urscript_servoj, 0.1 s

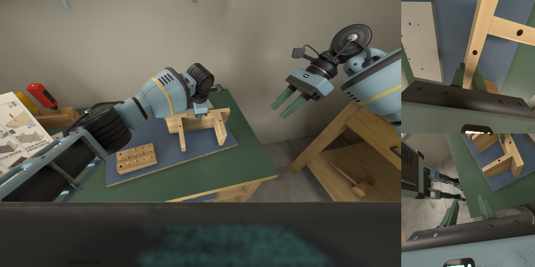R joints 76 48 -49 87 -69 103 -50, 450 -246 274, -24 56 -79, 97 11 -22, 45. L joints 82 1 -72 57 56 -90 -27, 579 10 126, 19 4 -98, -96 -19 -20, 18. Torso joints 512. Base. Head 0 50. Camera 97 0 583, 64 0 -77, 0 -100 0
servoj([1.3295, 0.8375, -0.8523, 1.5262, -1.2025, 1.8019, -0.8671]) # right
rq_move(152) # right
servoj([1.4252, 0.0148, -1.2536, 0.9985, 0.9720, -1.5743, -0.4696]) # left
rq_move(214) # left
set_torso([0.512])
set_base([0.000, 0.000, 0.0000])
set_head([-0.0013, 0.8727])

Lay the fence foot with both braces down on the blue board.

servoj([1.3281, 0.8382, -0.8525, 1.5272, -1.2024, 1.8013, -0.8669]) # right
servoj([1.4157, 0.0076, -1.2564, 0.9820, 0.9675, -1.5620, -0.4755]) # left
rq_move(254) # left
set_base([0.000, 0.000, -0.0001])
